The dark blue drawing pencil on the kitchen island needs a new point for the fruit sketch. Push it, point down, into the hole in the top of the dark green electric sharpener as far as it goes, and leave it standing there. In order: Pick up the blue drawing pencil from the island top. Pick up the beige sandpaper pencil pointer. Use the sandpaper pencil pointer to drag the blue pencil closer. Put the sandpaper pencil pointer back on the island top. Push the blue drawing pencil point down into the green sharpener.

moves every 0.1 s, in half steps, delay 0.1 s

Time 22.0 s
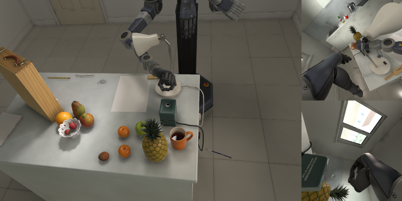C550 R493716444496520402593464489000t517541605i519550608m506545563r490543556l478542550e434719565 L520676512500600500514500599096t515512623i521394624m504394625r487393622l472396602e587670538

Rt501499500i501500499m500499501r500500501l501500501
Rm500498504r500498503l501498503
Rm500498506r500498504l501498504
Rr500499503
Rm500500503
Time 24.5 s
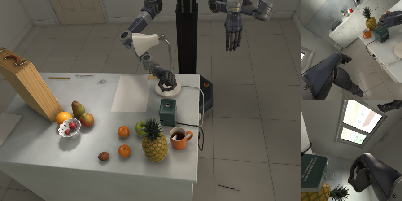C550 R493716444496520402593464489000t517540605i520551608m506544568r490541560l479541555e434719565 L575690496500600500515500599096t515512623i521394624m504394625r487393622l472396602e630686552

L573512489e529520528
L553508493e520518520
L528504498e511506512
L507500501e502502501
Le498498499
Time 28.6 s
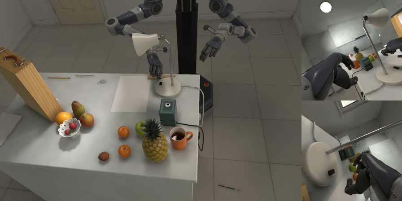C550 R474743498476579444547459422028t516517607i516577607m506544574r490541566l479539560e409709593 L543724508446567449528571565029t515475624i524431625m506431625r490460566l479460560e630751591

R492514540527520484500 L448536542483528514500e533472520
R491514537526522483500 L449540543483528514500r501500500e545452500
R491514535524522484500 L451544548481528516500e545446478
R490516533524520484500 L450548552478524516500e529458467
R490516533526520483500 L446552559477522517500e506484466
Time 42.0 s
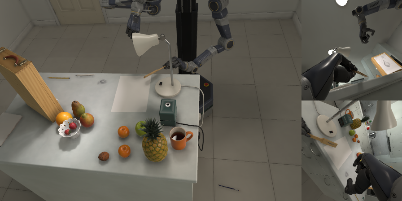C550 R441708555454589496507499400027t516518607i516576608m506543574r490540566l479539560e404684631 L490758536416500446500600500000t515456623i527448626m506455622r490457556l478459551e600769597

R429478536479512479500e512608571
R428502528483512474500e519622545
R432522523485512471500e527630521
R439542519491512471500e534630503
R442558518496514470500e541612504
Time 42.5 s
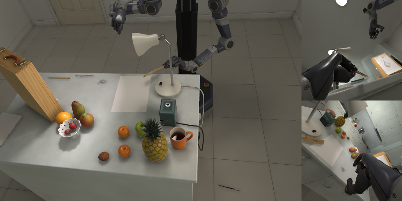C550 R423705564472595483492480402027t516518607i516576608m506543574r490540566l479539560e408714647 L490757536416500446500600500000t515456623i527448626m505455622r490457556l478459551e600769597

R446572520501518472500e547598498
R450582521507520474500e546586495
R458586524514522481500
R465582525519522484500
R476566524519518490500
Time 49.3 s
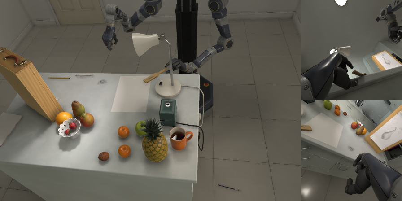C550 R405737574500600500461500408027t516518607i516576608m506543574r490540566l479539560e424744648 L491764538418500442500600500017t515477625i515433626m506457574r490460566l478461560e598770600

L496500499t500499499i500504499
L497498500t500495499i501509498m500500499r500500499l501500499
L497498500500498500500t500499500i500501500m500500501r500500501l501500500
Lt501494499i501504499m500500499r500500499l500500499
Lt501491498i501508498m500500497r500500497l500499498
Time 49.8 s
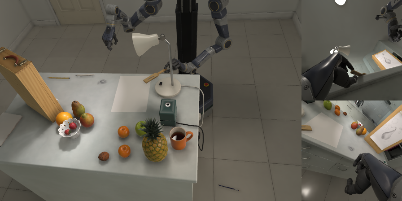C550 R405737574500600500461500408027t516518607i516576608m506543574r490540566l479539560e424744648 L490764537419500441500600500008t515471624i516440625m506457574r490460566l479461559e596770601

L502498501t500500501i500499500m500499500r500500501l500500501
Lt500498500i500502500m501500500r500499500l501500500
Lt499503502i499493502m500500502r500500502l500500501
Lt500501500
Ll500500501
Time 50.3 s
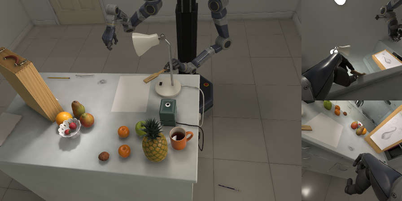C550 R405737574500600500461500408027t516518607i516576608m506543574r490540566l479539560e424744648 L490764537419500441500600500004t515468624i516441625m507456574r490460566l479461559e596770602

hold
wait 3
L500498500t500496500i501505500
L498498499
Li500506500
Lt500497501i500506500
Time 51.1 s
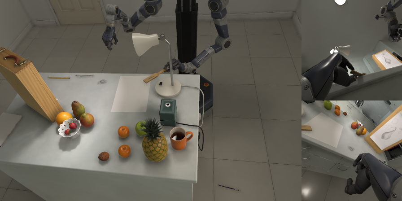C550 R405737574500600500461500408027t516518607i516576608m506543574r490540566l479539560e424744648 L489764537419500441500600500002t515466624i516441626m506456574r490460566l479461560e595770602

L502498501t499497501i500506500
Lt500496500i501505499
Lt500496499i501502499
Lt501494498i501506498r500500499l500500499
Lt501491497i502511497m500500497r500500497l500500498
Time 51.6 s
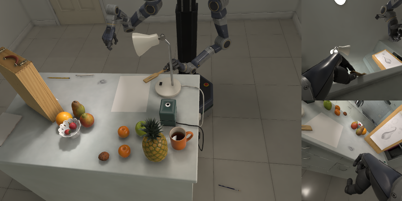C550 R405737574500600500461500408027t516518607i516576608m506543574r490540566l479539560e424744648 L489764537419500441500600500000t515463625i517446626m506456574r490460566l479461560e595771602

Lt501489496i502514495l501500497
Lt501489496i502514495m500500497r500500497
Lt501488496m500500497r500500497l501499497
Lt501487496m500500497r500500497
Lm500500497r500500497l500499498
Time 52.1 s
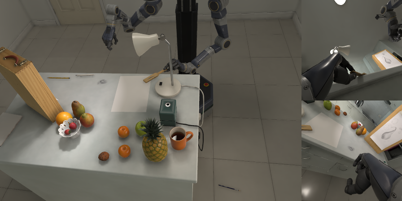C550 R405737574500600500461500408027t516518607i516576608m506543574r490540566l479539560e424744648 L489764537419500441500600500000t515463624i516448626m506456570r490460562l479460556e595771602

Lm500500497r500500497l500500498
L502494501
L502488501m500500497r500499497l500499498
L502482501
L504478501m500500497l500499498
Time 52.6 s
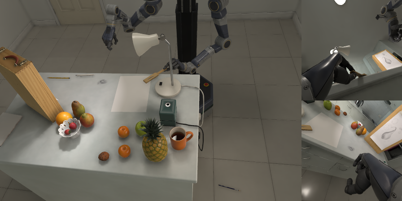C550 R405737574500600500461500408027t516518607i516576608m506543574r490540566l479539560e424744648 L489762537419500441500600500000t515462624i516448626m506456565r490459558l478459553e595770602

L503474503
L503472503m500499498r499499499l500499499
L502476501
L502484501
L503492503t502488496r500498499
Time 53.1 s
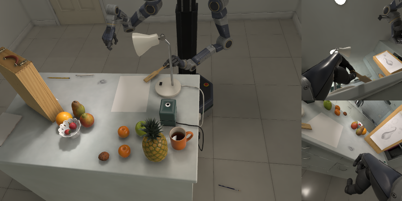C550 R405737574500600500461500408027t516518607i516576608m506543574r490540566l479539560e424744648 L489756537419500441500600500000t515462624i516447626m506455562r490458556l478458551e598770601

L503496503
hold
hold
L508490507
L515480510500502500500
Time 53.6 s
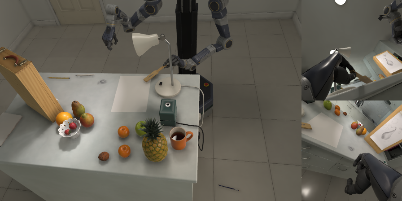C550 R405737574500600500461500408027t516518607i516576608m506543574r490540566l479539560e424744648 L489755537419500441500600500000t515462624i516447626m506455562r490457556l478458551e598770601

L522474511500506500500
L526470512501510498500
L535460512503512497500
L542450510503514497500e564470481
L556440506502518494500e578456477
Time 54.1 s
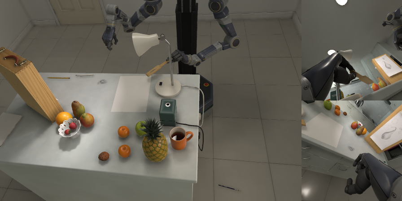C550 R405737574500600500461500408027t516518607i516576608m506543574r490540566l479539560e424744648 L496747540415503448502600502000t515462624i516447626m506455562r490457556l478458551e609766596

L567432502505520491500
L574432497506518490500
L577434493506514490500
L578438486506510487500t503488496
L579444481506506487500
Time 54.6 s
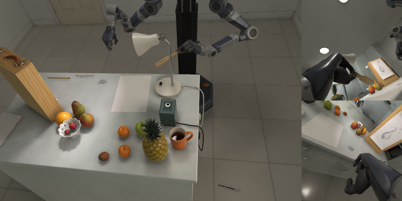C550 R405737574500600500461500408027t516518607i516576608m506543574r490540566l479539560e425744648 L515730539409514462513599506000t515462624i516447626m506455562r490457556l478458551e633748589

L581450477506500487500
L582454473507496485500
L583462468507492485500
L582470463507486485500
L582478457509482484500
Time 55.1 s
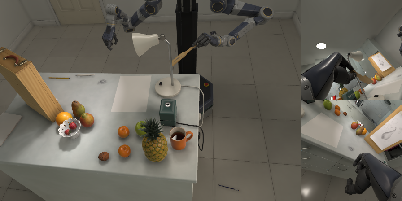C550 R405737574500600500461500408027t516518607i516576608m506543574r490540566l479539560e425744648 L537718531413530461527595514000t515462624i516447626m506455562r490457556l478458551e651720593

L579486454509480484500
L573496452509476484500e511440533
L569504451510474485500
L560510452509474487500
L555516452509474487500
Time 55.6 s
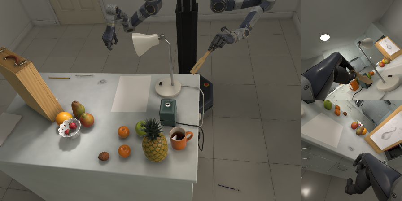C550 R405737574500600500461500408027t516518607i516576608m506543574r490540566l479539560e424744648 L558717517429547448537588529000t515462624i516447626m506455562r490457556l478458551e656701603

L550522451510474488500
L547528451509474489500
L543532450509472489500
L540536450511472491500
L536540449511474491500
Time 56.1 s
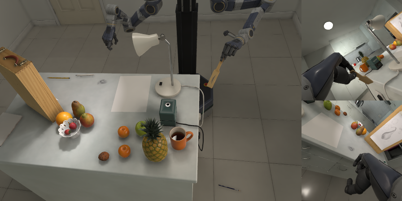C550 R405737574500600500461500408027t516518607i516576608m506543574r490540566l479539560e424744648 L573726500451560437536580549000t515462624i516447626m506455562r490457556l478458551e656708605

L534544448511472491500
L530548447511472491500
L527552447511472491500
L526556446511472494500
L523560446512472495500
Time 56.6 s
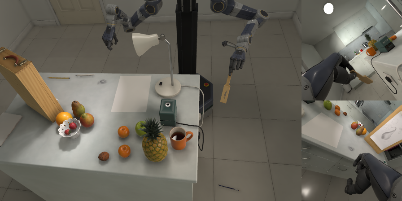C550 R405737574500600500461500408027t516518607i516576608m506543574r490540566l479539560e424744648 L581739486471570434528572564000t515462624i516447626m506455562r490457556l478458551e649729601

L520566443512472495500
L517568441512472495500
L513572442511474496500
L511574444511476496500
L510574445510476498500
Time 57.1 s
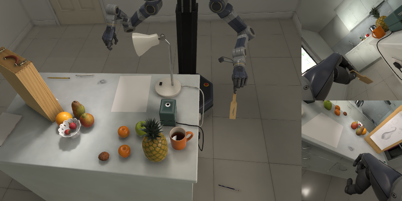C550 R405737574500600500461500408027t516518607i516576608m506543574r490540566l479539560e424744648 L586761468491579440512561579000t515462624i516447626m506455562r490457556l478458551e626754589

L506572447510478498500e442526457
L502566454508482499500e456514459
L501554462506486500500
L499540470503490500500
L497530476502494501500
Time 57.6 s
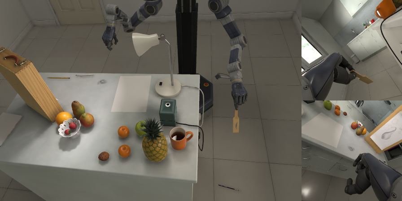C550 R405737574500600500461500408027t516518607i516576608m506543574r490540566l479539560e424744648 L587779457501584446499554584000t515462624i516447626m506455562r490457556l478458551e614759580

L499524483
L500518487500498500500t504488496
L500510494
hold
hold
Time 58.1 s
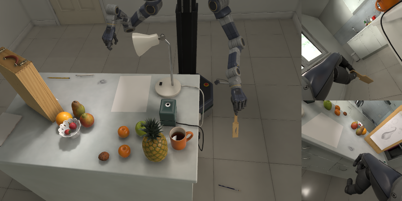C550 R405737574500600500461500408027t516518607i516576608m506543574r490540566l479539560e424744648 L587784454501585447498553585000t516462624i516447626m506455562r490457556l478458551e611759577

hold
hold
hold
R500502503 L500502500
R500508503e499506502 L502508501e500508497
R502516501e496514502 L500514503e501516498
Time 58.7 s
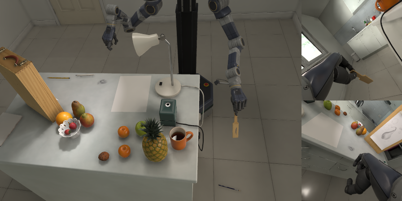C550 R405738574500600500461500408027t516518607i516576608m506543574r490540566l479539560e425744648 L587784454501585447498553585000t516462624i516447626m506455562r490457556l478458551e611759577

R502520501e496520499 L500520503e501522498
R500526503e498526499 L502524501e500528497
R500532503e498534499 L502532501e500534497
R502538501e498540499 L502540501e500538497
R502544501e501544498 L502544501e498542499
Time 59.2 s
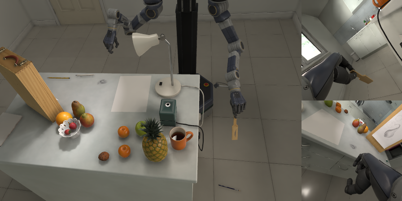C550 R405746574500600500461500408027t516518607i516576608m506543574r490540566l479539560e425751649 L587792454501585447498553585000t516462624i516447626m506455562r490457556l478458551e611766577

R502550501e506548500 L502548501e496544499
R500550503e506548500 L500548503e496544499
R502544501e501544498 L500544503e497542500
R502538501e498540499 L502540501e498540499
R502538501e498538499 L500538500e500538497
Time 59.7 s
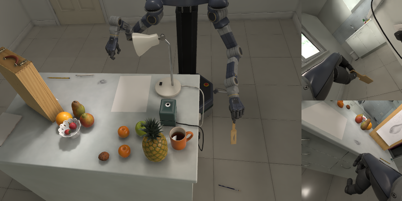C550 R405759574500600500461500408027t516518607i516576608m506543574r490540566l479539560e426764649 L587805454501585447498553585000t516462624i516447626m506455562r490457556l478458551e611778578

R502538501e498540499 L500538500t501488496e500540497
R502540501e498540499 L502540501e498542499
R502542501e498542499 L502542501e500542500
R500542503e500542500 L500542503e500542500
R500538503e498540499 L502538501e501540498
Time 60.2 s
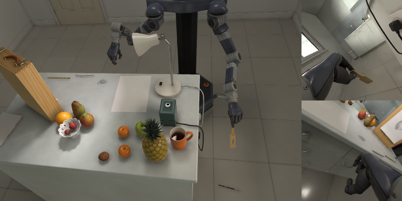C550 R405771574500600500461500408027t516518607i516576608m506543574r490540566l479539560e426775649 L587817454501585447498553585000t515462624i516447626m506455562r490457556l478458551e611789577

R502536501e497538497 L502536501e501540498
R502540501e498540499 L502540501e500540500
R502540501e500540500 L500540503e500540500
R500538503e498538499 L500538503e498540499
R502538501e498538499 L502536501e498540499
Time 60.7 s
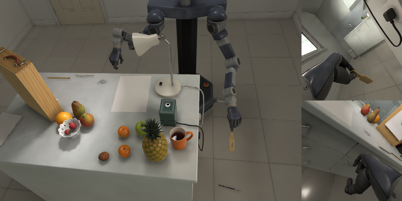C550 R405782574500600500461500408027t516518607i516576608m506543574r490540566l479539560e426786649 L587828454501585447498553585000t515462624i516447626m506455562r490457556l478458551e611800578

R502538501e498538499 L500538500e500540497
R502540501e498542499 L502540501e500540497
R500540503e498542499 L502540501e501540498
R500542503e500542500 L500542503e498542499
R502540501e498540499 L500540503e498542499
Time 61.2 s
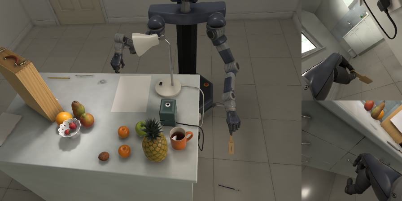C550 R405793574500600500461500408027t516518607i516576608m506543574r490540566l479539560e426798648 L587839454501585447498553585000t515462624i516447626m506455562r490457556l478458551e611812578

R502538501e497540497 L500538500e500540497
R502540501e498540499 L502540501e500540497
R502542501e500542500 L502542501e498542499
R500540503e498540499 L502540501e498542499
R500540503e498540499 L500538500e500540497
